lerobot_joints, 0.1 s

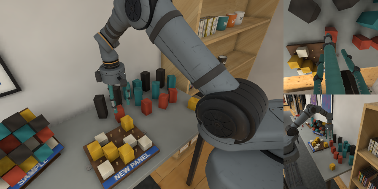R joints -51 47 45 81 -18 63 -50, 595 154 122, 0 -1 -100, 60 -80 1, 72. Torso joints 832. Base. Camera 89 398 557, 65 -49 -57, -63 -77 -5
{"j1.pos": -51.2, "j2.pos": 46.8, "j3.pos": 45.1, "j4.pos": 81.1, "j5.pos": -17.6, "j6.pos": 63.0, "j7.pos": -49.5, "grip.pos": 56, "t1.pos": 832.2, "forward.pos": 0.0, "left.pos": 0.0, "turn_left.pos": 0.0}

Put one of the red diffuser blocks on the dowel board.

{"j1.pos": -48.0, "j2.pos": 43.2, "j3.pos": 47.9, "j4.pos": 75.5, "j5.pos": -18.5, "j6.pos": 66.3, "j7.pos": -48.0, "grip.pos": 56, "t1.pos": 832.2, "forward.pos": -0.1, "left.pos": 0.0, "turn_left.pos": 0.0}
